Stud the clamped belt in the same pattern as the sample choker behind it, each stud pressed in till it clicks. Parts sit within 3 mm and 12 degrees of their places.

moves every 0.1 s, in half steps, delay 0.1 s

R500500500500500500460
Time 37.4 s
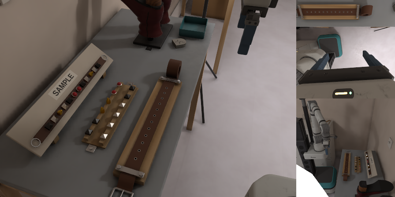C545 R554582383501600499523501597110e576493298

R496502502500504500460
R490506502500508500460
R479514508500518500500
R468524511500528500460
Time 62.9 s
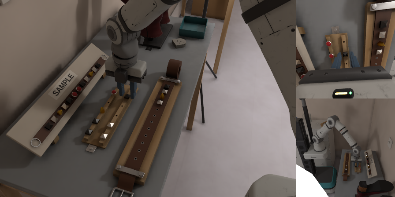C545 R483642397501600500595500468027e530523344

hold
hold
hold
R500498500500500500473
hold
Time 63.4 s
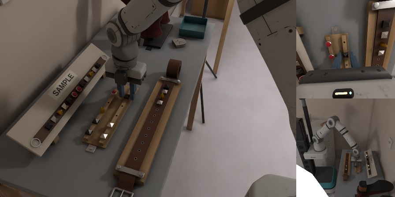C545 R483643397500600500595500468027e530523344

hold
hold
hold
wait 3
R500492500
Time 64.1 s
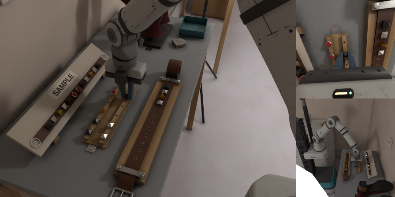C545 R483643397500600500595500468015e530523344

R502482499
R512468492
R527462483
R552462469
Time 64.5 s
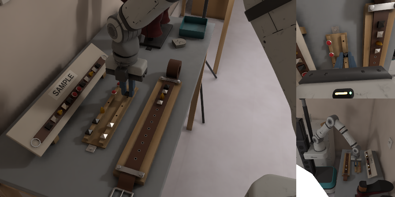C545 R485637395500600500595500468015e533519341

R573470457
R584490449
R584510449
R565524460
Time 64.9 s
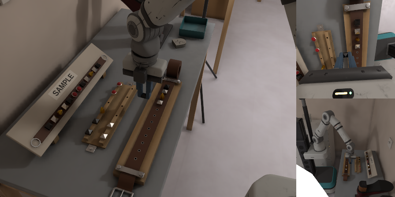C545 R501635386500600501595500468015e543510335

R542526476
R519524489
R505520496
R500516500
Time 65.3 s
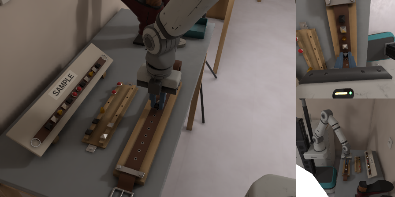C545 R506640382500600500595500468015e544510335

R500512500
R500506500
hold
hold
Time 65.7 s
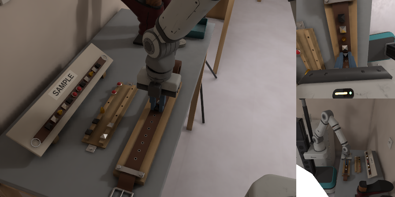C545 R506641382500600500595500468015e543510336

R500500500
hold
R500500500500500500512
hold
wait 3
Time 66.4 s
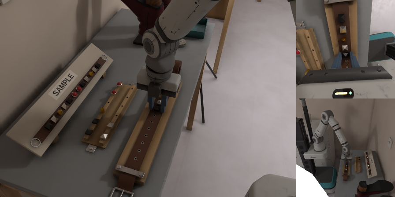C545 R506641382500600500595500468027e543510336

hold
R500494500
R500486500
R495476504
R489468510
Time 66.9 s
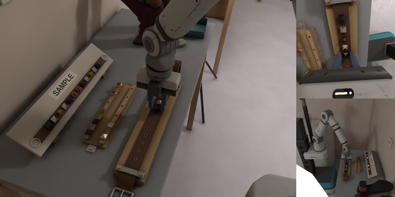C545 R506639382500600500595500468027e544509335

R474470524
R456482538
R438496556
R427502565
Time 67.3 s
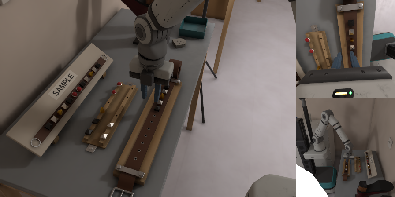C545 R498635390500600500595500468027e541512337

R421500571
R421500572
R426508568
R438520556
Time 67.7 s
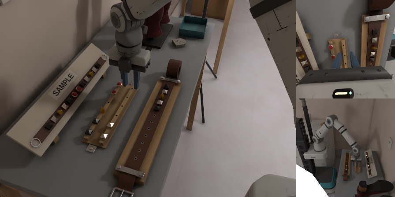C545 R484635403501600500595499467027e534520344

R454528539
R472530524
R488526512
R495520504
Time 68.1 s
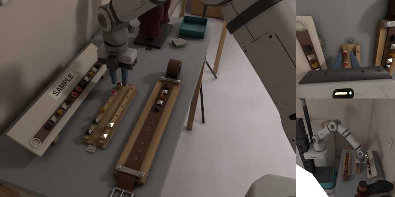C545 R476641410501600500595499468027e527530350

R501510502
R500504500
hold
hold
R500498500500500500473
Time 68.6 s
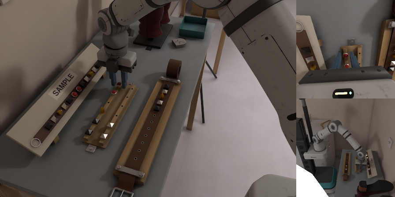C545 R475643410500600500595500468027e526532351

hold
hold
hold
hold
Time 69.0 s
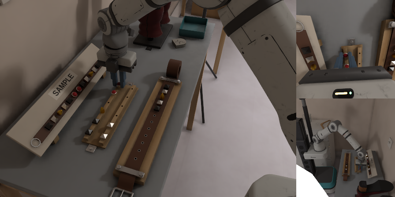C545 R475643410500600500595500468015e526532351

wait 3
R502492499
R502482499
R507468492
R516462482
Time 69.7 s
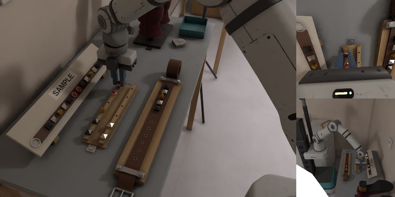C545 R476640410500600500595500468015e527530350

R533462462
R547468445
R560480430
R566492420
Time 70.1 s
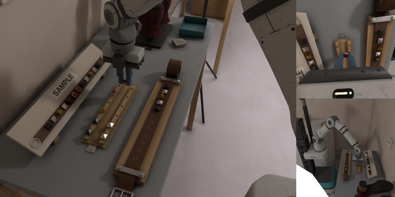C545 R484633400500600501595500468015e534519342

R571498416
R572502418
R564508425
R556518436
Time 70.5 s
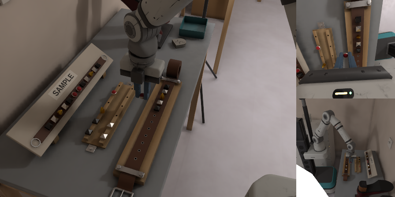C545 R498634383500600501595500468015e542509333

R540524453
R526526470
R511524486
R503520496
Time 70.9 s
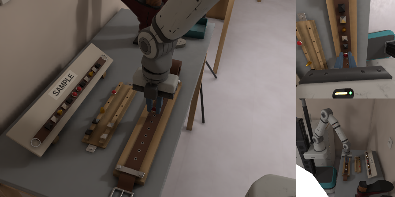C545 R504638376500600500595500468015e544508331

R500514500
R498512501
hold
R500502500
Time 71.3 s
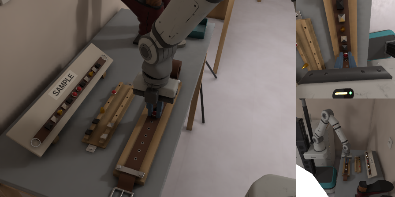C545 R504641376500600500595500468015e542509332

hold
hold
R500500500
R500500500500500500512
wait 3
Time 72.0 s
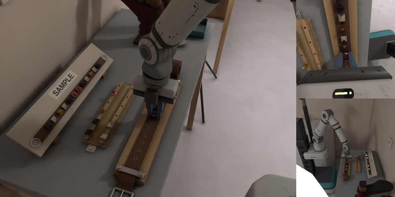C545 R504641376500600500595500468026e542509332

R500494500
R500486500
R495476504
R489468510
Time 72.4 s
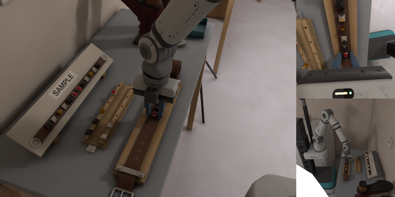C545 R504639376500600500595500468027e543508331

R472472520
R454484533
R436496548
R425500557
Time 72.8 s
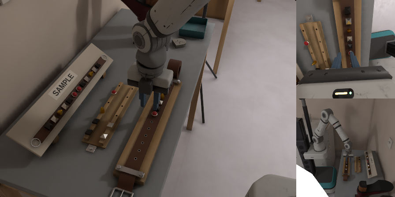C545 R499635380500600500595500468027e542509332

R418500561
R416502562
R423508556
R434520549
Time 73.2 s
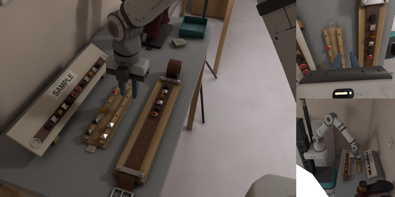C545 R481635394501600500595499468027e530520341

R453528536
R471530523
R487526510
R495518504
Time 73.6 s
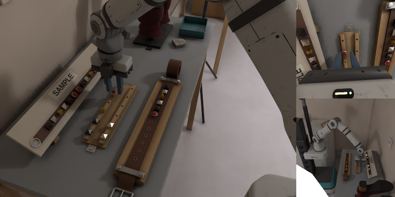C545 R472641400501600500595499468027e525528346

R500510500
R500504500
hold
R500500500
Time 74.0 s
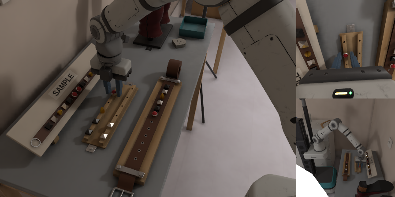C545 R472643400500600500595500468027e524529346

hold
R502500499500500500473
hold
hold
R500498500
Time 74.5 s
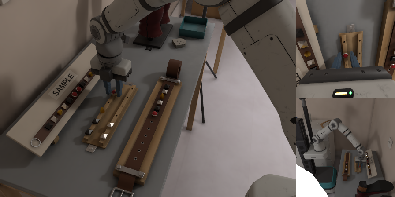C545 R472643400500600500595500468023e524529346

hold
hold
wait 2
R500492500
R502482499
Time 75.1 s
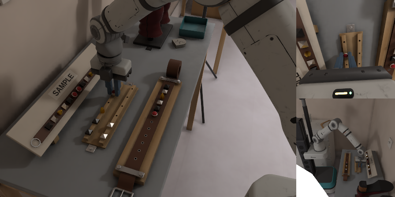C545 R472643400500600500595500468015e525528346

R507468492
R518462483
R533460467
R548468451
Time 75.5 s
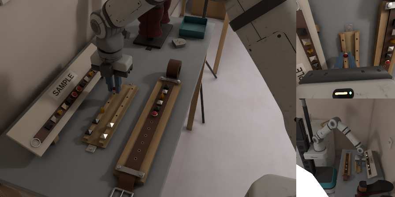C545 R474637398500600500595500468015e528522342

R563480437
R570492429
R576498427
R574502427
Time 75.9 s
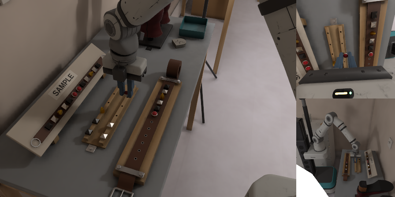C545 R487633385500600501595500468015e537512333

R568510433
R557518442
R540524459
R526526475
